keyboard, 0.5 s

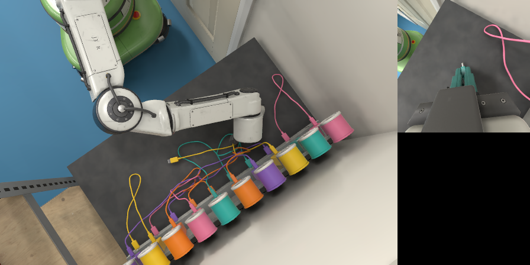R 158 1089 212, 11 87 48, 97 0 -23, 10. Base. Camera 1124, 0 100 10, 100 0 0

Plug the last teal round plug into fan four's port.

> a21 r24 w39 e19 x10
